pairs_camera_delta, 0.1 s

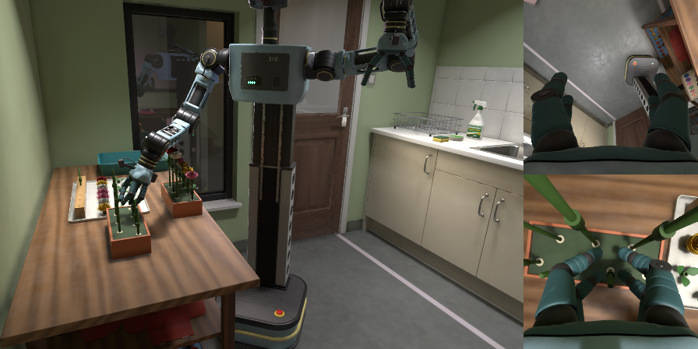R -460 91 1226, -45 89 -1, -54 -26 80, 19, tips 19 -18 131, 19 17 131, -19 18 131, -19 -18 131. L 368 -270 1044, -3 96 29, -96 -11 24, 112, tips 19 66 131, 19 -66 131, -19 -66 131, -19 66 131. Base. Camera 578, 3 -96 -29

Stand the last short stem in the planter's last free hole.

R: position x=+0 y=+0 z=+0 grip=+3 thumb thumb_x=+0 thumb_y=-1 thumb_z=+0 index index_x=+0 index_y=+1 index_z=+0 middle middle_x=+0 middle_y=+1 middle_z=+0 ring ring_x=+0 ring_y=-1 ring_z=+0 | L: position x=+0 y=+0 z=+0 | base forward=+0 left=+0 turn_left=+0.0
